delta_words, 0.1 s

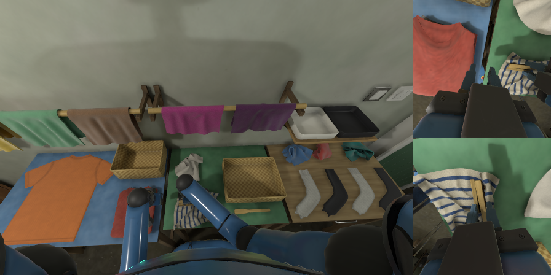R -91 865 265, 0 100 0, -14 0 99, 21. L -246 798 242, -1 97 26, 100 0 5, 30. Base. Head -3 52. Camera 1684, 0 78 62, 100 0 0

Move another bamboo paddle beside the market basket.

R down 4 tipaway 0 L right 0 B500500500
